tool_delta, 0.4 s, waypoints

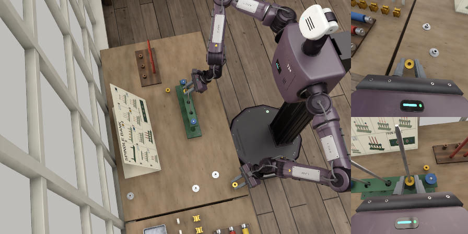R 21 1613 856, -70 70 -15, -21 0 98, 25. L 261 1696 368, -65 71 -28, -39 1 92, 25. Base. Camera 1744, -2 92 40, 100 2 0

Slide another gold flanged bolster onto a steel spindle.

R498501501500499500520 L555604461491499509475 B500500500
